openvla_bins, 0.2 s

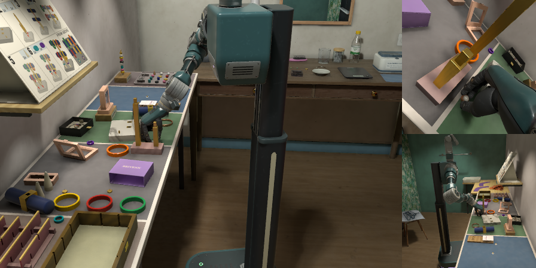R -189 24 1580, 1 91 42, -99 8 -15, 10, tips 14 31 126, 24 55 127, 6 57 126, -10 40 66, -22 39 60. Base. Camera 707, 0 -91 -42

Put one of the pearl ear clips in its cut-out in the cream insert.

127 126 128 128 128 128 0 128 132 127 127 127 128 128 126 128 128 128 126 129 128 126 128 128 128
